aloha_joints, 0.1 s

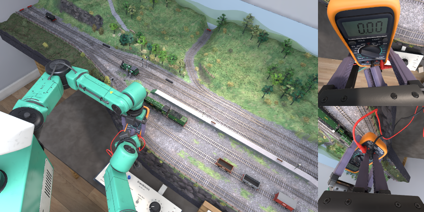R joints 102 5 -117 106 42 -19 38, 394 260 134, 17 77 -61, -94 -6 -34, 8. L joints 67 77 -64 125 88 -96 -73, 408 286 105, 0 0 -100, 86 -50 0, 69. Torso joints 821. Camera 339 -249 936, 18 61 -77, 98 -18 9
[1.169, 1.337, -1.112, 2.189, 1.533, -1.676, -1.271, 0.87, 1.782, 0.094, -2.045, 1.845, 0.734, -0.324, 0.663, 0.10, 0.821]

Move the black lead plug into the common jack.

[1.170, 1.337, -1.112, 2.191, 1.533, -1.677, -1.269, 0.74, 1.766, 0.080, -2.049, 1.822, 0.729, -0.322, 0.658, 0.00, 0.822]
